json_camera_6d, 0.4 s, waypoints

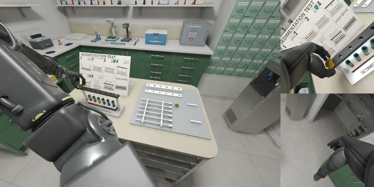R 495 309 80, 1 76 65, 99 -9 10, 81, tips 13 -10 103, 18 89 104, 3 90 105, -11 90 102, -24 88 86. L -379 -49 644, 0 76 65, -37 61 -70, 33, tips 13 -17 104, 20 -63 105, 5 -62 105, -8 -33 55, -18 -33 49. Base. Head 54 41. Camera 1402, 0 -76 -65
{"right": {"position": [0.495, 0.309, 0.080], "rotation": [-0.134, -0.648, 0.750, 0.991, -0.092, 0.098], "gripper": 0.081, "thumb": [0.013, -0.010, 0.103], "index": [0.018, 0.089, 0.104], "middle": [0.003, 0.090, 0.105], "ring": [-0.011, 0.090, 0.102], "little": [-0.024, 0.088, 0.086]}, "left": {"position": [-0.379, -0.049, 0.644], "rotation": [0.929, 0.238, -0.282, -0.369, 0.606, -0.705], "gripper": 0.033, "thumb": [0.013, -0.017, 0.104], "index": [0.020, -0.063, 0.105], "middle": [0.005, -0.062, 0.105], "ring": [-0.008, -0.033, 0.055], "little": [-0.018, -0.033, 0.049]}, "base": [0.000, 0.000, 0.000], "head": [0.934, 0.713]}

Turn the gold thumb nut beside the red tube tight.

{"right": {"position": [0.495, 0.309, 0.080], "rotation": [-0.134, -0.649, 0.749, 0.991, -0.091, 0.099], "gripper": 0.081, "thumb": [0.013, -0.010, 0.103], "index": [0.018, 0.089, 0.104], "middle": [0.003, 0.090, 0.105], "ring": [-0.011, 0.090, 0.102], "little": [-0.024, 0.088, 0.086]}, "left": {"position": [-0.378, -0.049, 0.643], "rotation": [0.810, -0.384, 0.444, 0.587, 0.527, -0.614], "gripper": 0.033, "thumb": [0.012, -0.017, 0.104], "index": [0.020, -0.062, 0.105], "middle": [0.005, -0.062, 0.105], "ring": [-0.008, -0.033, 0.055], "little": [-0.018, -0.033, 0.050]}, "base": [0.000, 0.000, 0.000], "head": [0.934, 0.713]}
